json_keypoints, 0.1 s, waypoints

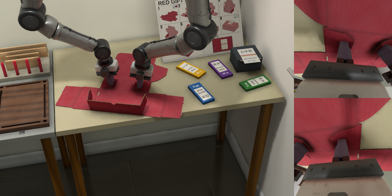R 146 -46 23, 1 14 -99, -5 -99 -14, 0. L 155 91 23, 0 -14 -99, -6 -99 14, 0. Base. Camera -1354 -324 1216, 76 13 -64, 14 -99 -3
{"right": {"points": [144.6, -62.3, 142.2, 146.3, -36.0, 24.7, 145.2, -55.8, 21.9]}, "left": {"points": [155.2, 108.1, 142.1, 154.2, 80.9, 24.8, 155.3, 100.7, 21.9]}, "base": [0.0, 0.0, 0.000]}

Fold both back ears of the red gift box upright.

{"right": {"points": [144.7, -70.2, 159.9, 146.4, -43.9, 42.4, 145.3, -63.9, 39.6]}, "left": {"points": [155.9, 115.3, 159.8, 155.0, 88.1, 42.5, 156.1, 108.1, 39.6]}}
